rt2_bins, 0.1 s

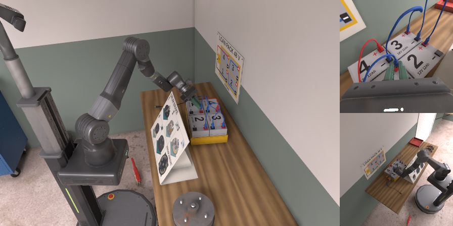R 571 365 141, 66 -39 -65, -50 -87 2, 12. Base. Camera 525 -834 1013, -9 79 -61, 100 7 -6

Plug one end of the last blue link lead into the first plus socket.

0 128 128 128 128 128 128 255 128 128 128
